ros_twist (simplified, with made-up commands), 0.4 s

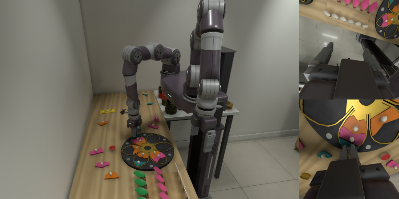R 336 -24 847, -1 0 -100, 61 79 0, 12. L 142 408 1097, 0 0 -100, 0 -100 0, 94. Base. Camera 484 931 1574, -22 -87 -45, -97 25 0

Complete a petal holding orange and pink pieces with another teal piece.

right_twist: {linear: {x: 0.001, y: -0.003, z: -0.017}, angular: {x: 0.00, y: 0.00, z: 0.00}}
right_gripper: {position: 0.008}
left_twist: {linear: {x: 0.000, y: 0.000, z: 0.000}, angular: {x: 0.00, y: 0.00, z: 0.00}}
left_gripper: {position: 0.094}
cmd_vel: {linear: {x: 0.000, y: 0.000}, angular: {z: 0.000}}
